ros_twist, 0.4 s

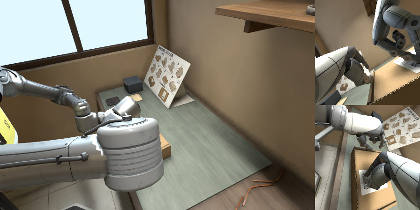R 537 5 94, -9 -15 -99, 49 86 -17, 0, tips 17 42 132, 19 51 133, 7 48 70, -11 46 63. L 580 127 111, 73 3 -68, -68 -3 -73, 14, tips 15 -30 134, 17 -72 135, 7 -47 80, -11 -44 71. Base. Camera 417 -585 690, 31 76 -58, 91 -42 -6

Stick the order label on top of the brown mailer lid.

right_twist: {linear: {x: 0.116, y: 0.012, z: 0.003}, angular: {x: 0.00, y: 0.00, z: 0.00}}
right_gripper: {position: 0.000}
right_thumb: {thumb_x: -0.013, thumb_y: -0.069, thumb_z: 0.029}
right_index: {index_x: -0.011, index_y: 0.071, index_z: 0.037}
right_middle: {middle_x: 0.000, middle_y: 0.003, middle_z: -0.002}
right_ring: {ring_x: 0.000, ring_y: 0.003, ring_z: -0.002}
left_twist: {linear: {x: 0.000, y: 0.000, z: 0.000}, angular: {x: 0.00, y: 0.00, z: 0.00}}
left_gripper: {position: 0.036}
left_thumb: {thumb_x: 0.000, thumb_y: 0.000, thumb_z: 0.000}
left_index: {index_x: 0.000, index_y: 0.000, index_z: 0.000}
left_middle: {middle_x: 0.000, middle_y: 0.000, middle_z: 0.000}
left_ring: {ring_x: 0.000, ring_y: 0.000, ring_z: 0.000}
cmd_vel: {linear: {x: 0.000, y: 0.000}, angular: {z: 0.000}}
